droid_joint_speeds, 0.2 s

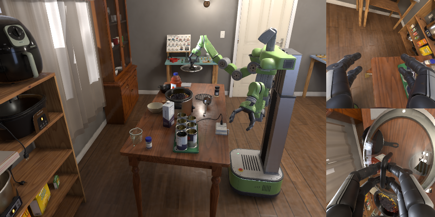R joints 26 57 52 30 133 147 -77, 667 -426 359, 47 -1 -88, -88 2 -47, 0, tips 19 -1 143, 18 7 147, -18 7 145, -18 -3 143. L joints 69 -13 71 95 136 138 -118, 282 624 239, 37 61 -70, 92 -17 35, 91, tips 18 54 146, 18 -53 147, -18 -54 147, -18 54 146. Torso joints 558. Base. Camera 481 1855 905, 19 -89 -42, -98 -20 -3

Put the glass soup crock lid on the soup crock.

[-0.44, 0.20, -0.16, 0.02, -0.13, -0.06, 0.32, 1.00, 0.000, 0.000, 0.000, 0.000, 0.000, 0.000, 0.000, 0.000, 0.000, 0.000, 0.000, 0.000, 0.00, 0.00, 0.00, 0.00, 0.00, 0.00, 0.00, 0.28, 0.000, 0.000, 0.000, 0.000, 0.000, 0.000, 0.000, 0.000, 0.000, 0.000, 0.000, 0.000, 0.000, 0.000, 0.000, 0.00]
